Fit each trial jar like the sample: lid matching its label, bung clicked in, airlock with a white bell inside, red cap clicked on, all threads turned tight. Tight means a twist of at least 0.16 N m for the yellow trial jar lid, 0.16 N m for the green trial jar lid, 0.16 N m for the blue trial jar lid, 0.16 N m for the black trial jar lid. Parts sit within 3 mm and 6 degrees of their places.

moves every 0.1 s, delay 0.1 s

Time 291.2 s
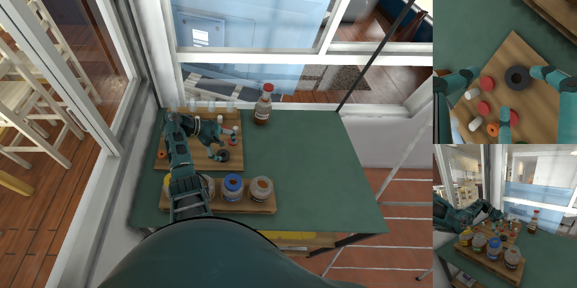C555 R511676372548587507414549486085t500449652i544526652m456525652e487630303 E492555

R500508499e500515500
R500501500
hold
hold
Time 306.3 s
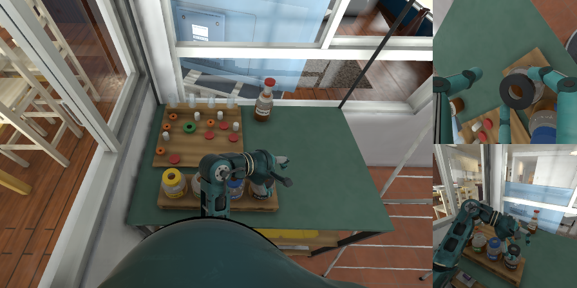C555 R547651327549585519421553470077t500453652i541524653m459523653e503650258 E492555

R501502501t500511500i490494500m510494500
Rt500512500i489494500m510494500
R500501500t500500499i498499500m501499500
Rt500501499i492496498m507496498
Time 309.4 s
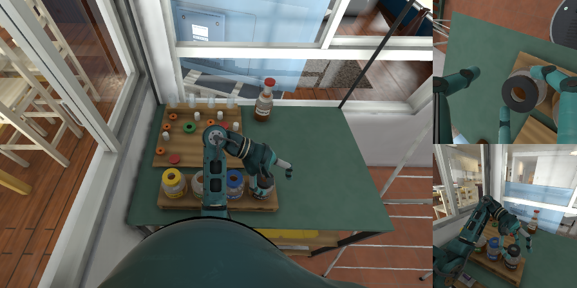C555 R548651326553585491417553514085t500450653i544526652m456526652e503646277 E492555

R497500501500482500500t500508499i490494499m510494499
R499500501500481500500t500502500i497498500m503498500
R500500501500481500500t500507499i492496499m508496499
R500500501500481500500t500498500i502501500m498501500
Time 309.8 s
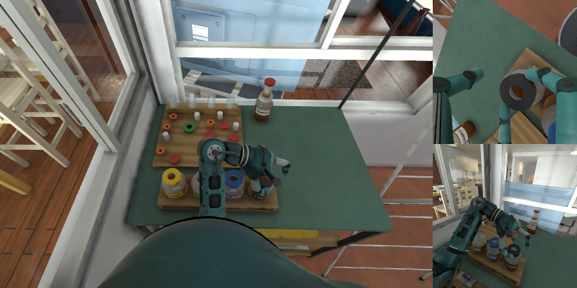C555 R547651327553585506416553490072t500455652i538522652m462522652e503649267 E492555

R500500501500481500500
R500500502500482500500i504502501m496502501
R500500501500489500500i502501501
hold
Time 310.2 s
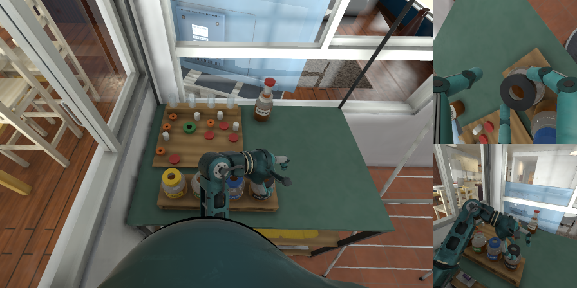C555 R547651328550585518421553470077t500453652i541523653m460523653e503650259 E492555

hold
R499501500501500500500t500502501i497499500m503499500
Rt500508501i493496500m507496500
Rt500512500i489494500m511494500
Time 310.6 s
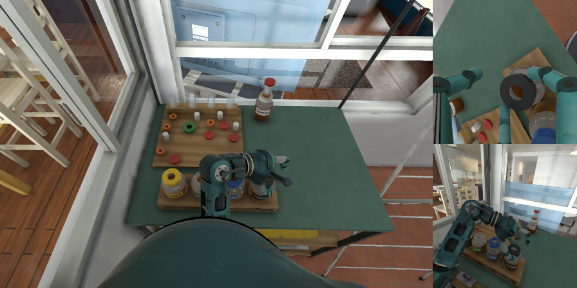C555 R547651328550585519421553470072t500456653i538522653m462522653e503650258 E492555

Rt500505500i496498500m504498500
Rt500502498i494497498m505497498
R500500500500501501500t500506498i487492496m512493496
R500500500500508501500t500513496i479488493m520489493
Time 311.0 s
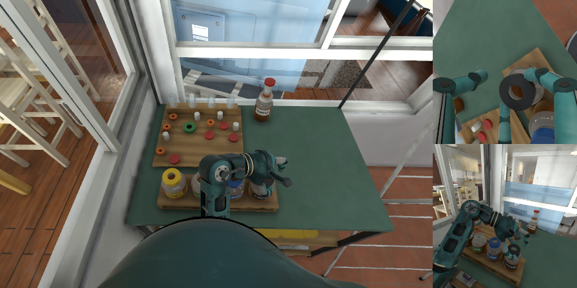C555 R547651328550585519421553470062t500464651i536521653m465520652e503650258 E492555

R500500499500516500500i479488493m520488493
R500499499500519499500
R501499499500520500500t500502499
R500499500500521500500
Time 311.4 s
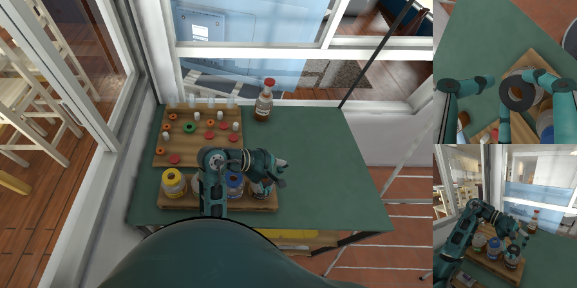C555 R547652326553585506416553491053t500475648i533519653m465520652e502649267 E492555

R499499499500521500500
R498499499500520501500
R497499500500519501500
R496499501500512501500
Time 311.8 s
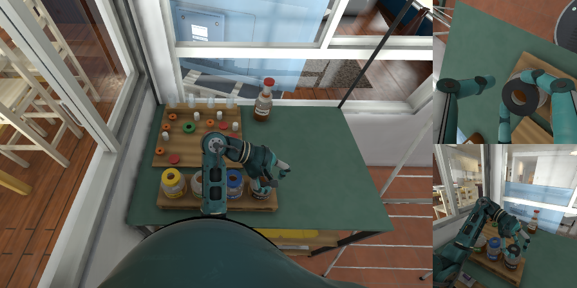C555 R548652325553584491417554514050t500475648i531518652m466520652e502646276 E492555

hold
hold
R494498502t500499500m519489494
R494497503t500493502i491495496m513493497
Rt500483504i504502499m500500499
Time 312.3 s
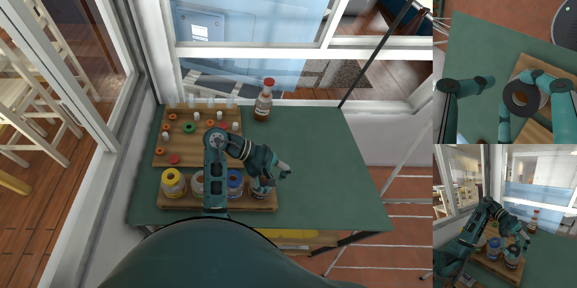C555 R548652325552585489417553516051t500473649i531518653m466520652e502646277 E492555

Rt500477504i512507500m491505501
Rt500482502i513508499m490506500
Ri512507500m490506501
Rt500496500i505503500m496503500
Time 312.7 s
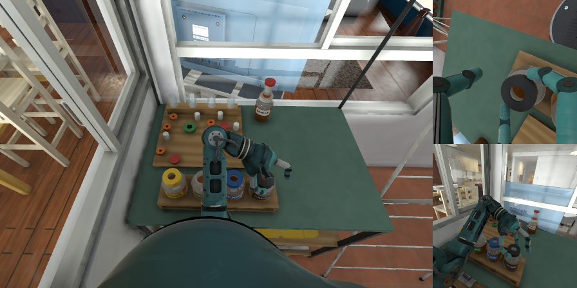C555 R548651325552585489417553517083t500451652i543525652m457525652e504645278 E492555

R502500499500501500500i501501500
hold
Ri499499500m501500500
hold
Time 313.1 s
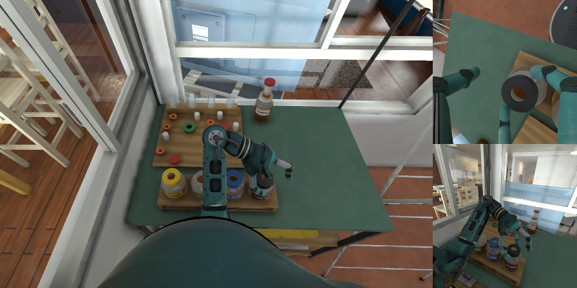C555 R548651325552585489417553518086t500449652i545526652m456526652e503645278 E492555

hold
R500489500
R499478501500499500500
R490478509500497500500
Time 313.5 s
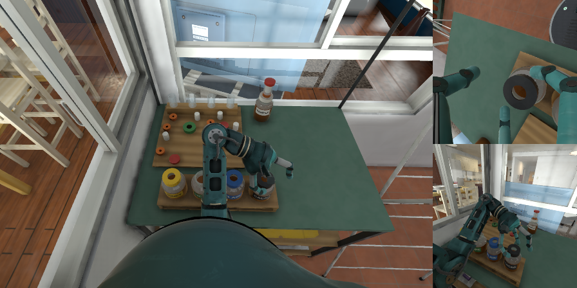C555 R548646326552585489417553517085t500449652i544526652m456525653e503644281 E492555

R480484518500493500500
R473492524500488500500
R471497526500484501500
R472500526500482501500
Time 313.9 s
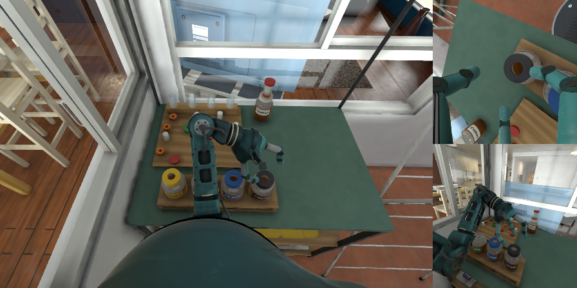C555 R537642335553585498415553503085t500449652i544525652m456525653e498642285 E492555

R472502525500481501500
R472503525500481501500
R472504526500482501500
R472505526500482501500
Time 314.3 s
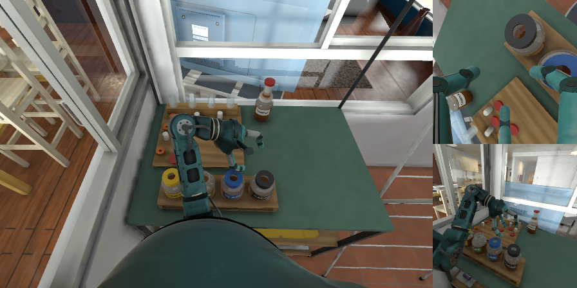C555 R524643347550586512417552479085t500449652i544525652m456525653e494642285 E492555

R473506526501481501500
R473507526501481501500
R473507526500482501500
R473507526500482501500
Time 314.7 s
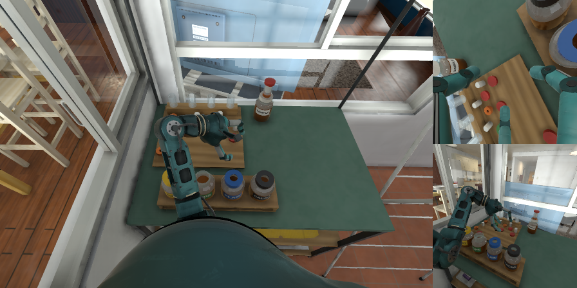C555 R512646359544586525426551456085t500449652i544525652m456525653e491642285 E492555

R474508526500482501500
R474509526500481501500
R474510526500481501500
R475511526501482501500
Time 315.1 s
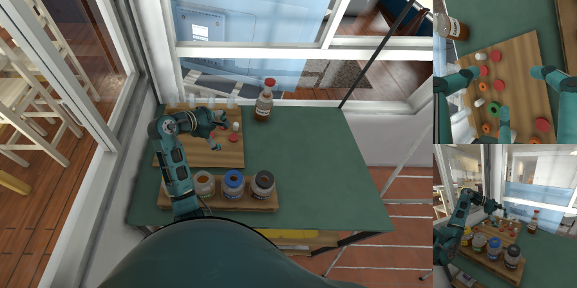C555 R500650371535587536441550437085t500449652i544525652m456525653e489641285 E492555

R475512526501482501500
R475512526500481501500
R476513526500481500500
R478514527500481500500
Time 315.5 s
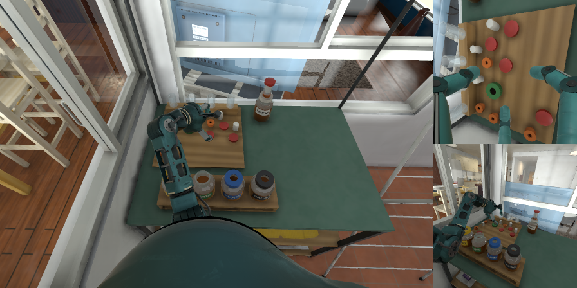C555 R488655383523587544460549423085t500449652i544525652m456525653e489640287 E492555

R478516527500481501500
R479517526500482501500
R481519526500482501500
R483522526500481501500
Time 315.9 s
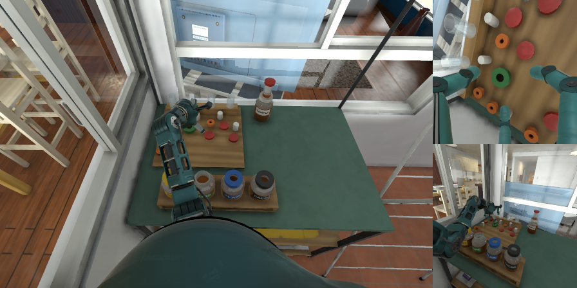C555 R478663395510588547483548414085t500449652i544525652m456525653e489638292 E492555

R486524526500483501500
R491523521500489500500
R496519515501495500500
R499511507501498501500
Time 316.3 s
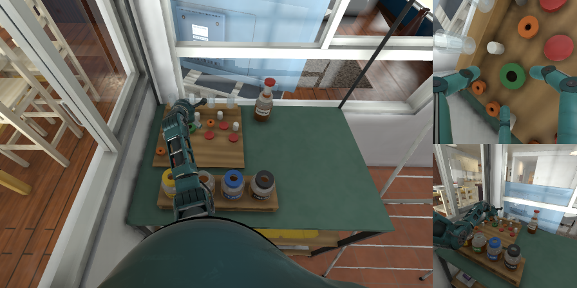C555 R473673404502588548498548412085t500449652i544525652m456525653e489634297 E492555

R501504502
hold
hold
R501510506t500503500i498499500m502499500
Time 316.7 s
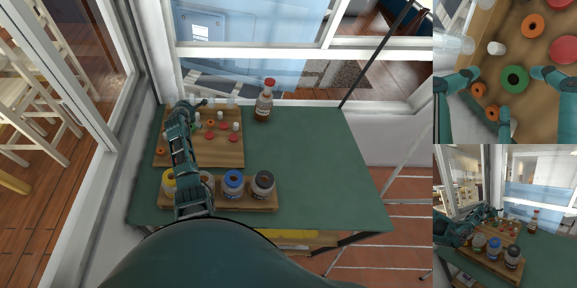C555 R473674405501588548498548412085t500449652i544525652m456525653e490634298 E492555

R501520511i497498500m503498500
R501521512t500508499i490494499m510494499
R501516510t500501500i499500500m501500500
R501508505t500508499i491495499m509495499
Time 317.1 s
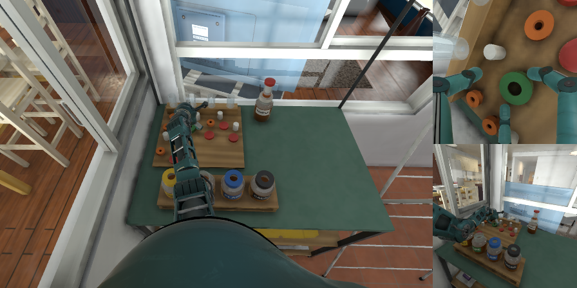C555 R474682409501588548498548412072t500455652i538522652m462522652e489630303 E492555

R500502501t500498500i502501500m497501500
hold
Rt500496501i504502501
Rt500503501i498499501m503499501
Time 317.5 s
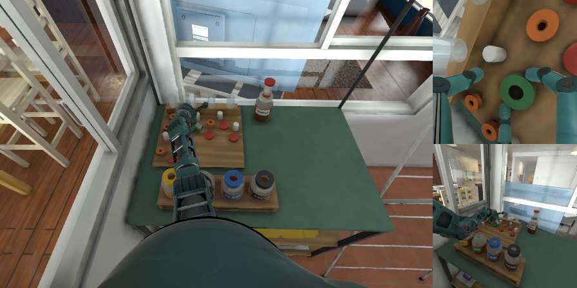C555 R474683410501587548498548413075t500453652i539523652m460523652e489629303 E492555

R500502500t500510500i495497500m507496500
Rt500504500i498499500m502499500
Rt500504499i494496499m505497499
R500500500t500505499i490494498m509495498
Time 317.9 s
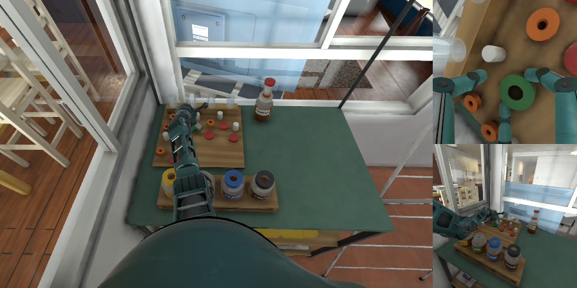C555 R474683410501588548498548412067t500460652i537521653m464521652e489629303 E492555

Rt500507498i488493497m512493497
hold
hold
R500499500
R500495500
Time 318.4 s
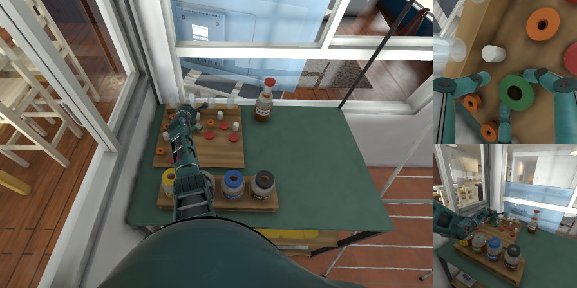C555 R474683410501588548498548412060t500466650i535520652m465520652e489629303 E492555

R500489499500501499500
R501480494500502499500
R501472487500504500500
R502468476500507500500
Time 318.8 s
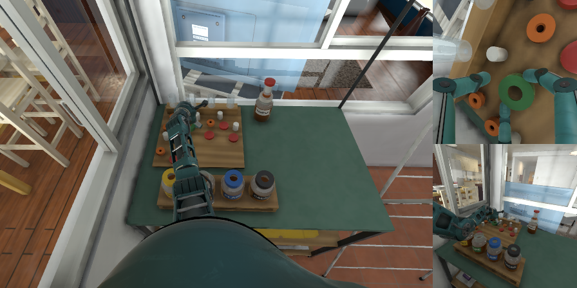C555 R474676408502587549497549413060t500467650i535520652m465520652e489632300 E492555

R503468467500510500500
R505470461500512500500
R505473458499512500500
R505476457499513500500
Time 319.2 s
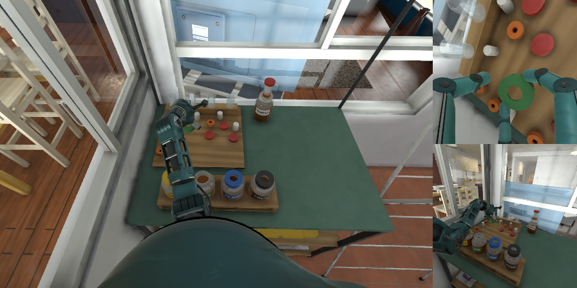C555 R476663393509587548483549414059t500467650i535520652m465520652e488639289 E492555

R505478456499513499500
R505479455499512499500
R506481455500512499500
R506482454500513499500
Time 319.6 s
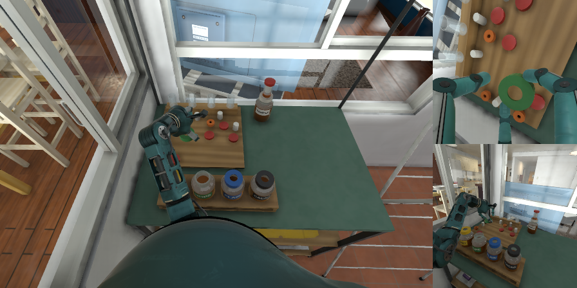C555 R478653373518587546468549419059t500467650i535520652m465520652e488643279 E492555

R506483454499513500500
R506485453499513500500
R506487453499513499500
R506487453499512499500
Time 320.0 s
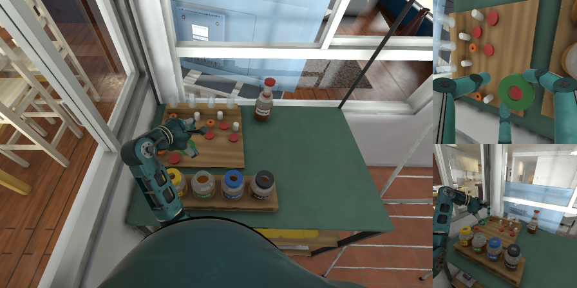C555 R481646352526587542454549426059t500467650i535520652m465520652e487646272 E492555

R507488452499512500500
R508490452499513500500
R508493454499512499500
R507497464499508499500
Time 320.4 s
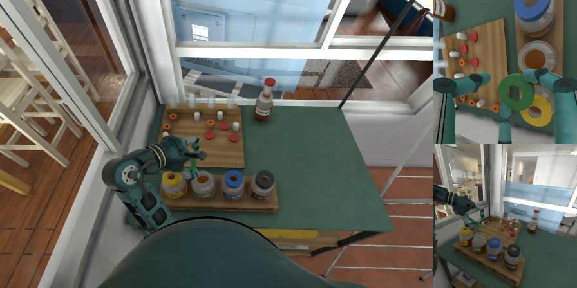C555 R485641331532587536441549436059t500467650i535520652m465520652e487648265 E492555

R506501476499504500500
R504502488
hold
hold
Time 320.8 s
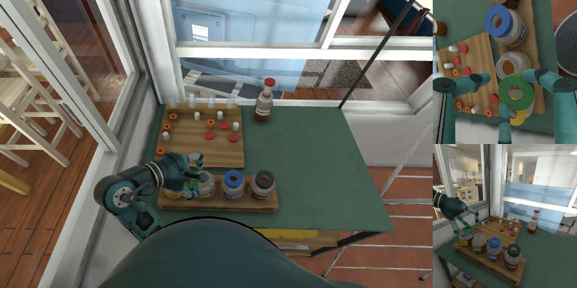C555 R487641322534587534438548438059t500467650i535520652m465520652e488648262 E492555

hold
hold
hold
hold
hold
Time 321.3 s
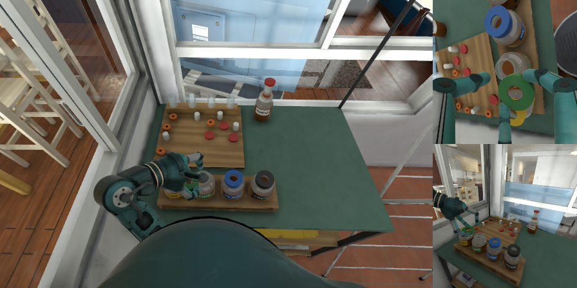C555 R487641322534588534438548438059t500467650i535520652m465520652e488648262 E492555

hold
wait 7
R513502511
R525505521
R523509519499500501500
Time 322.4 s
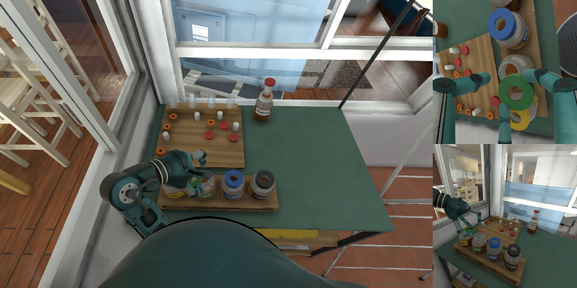C555 R492642327535588534438548438059t500467650i535520652m465520652e491649263 E492555

R515512512
R507512505
R502511501501500500500
R500510500
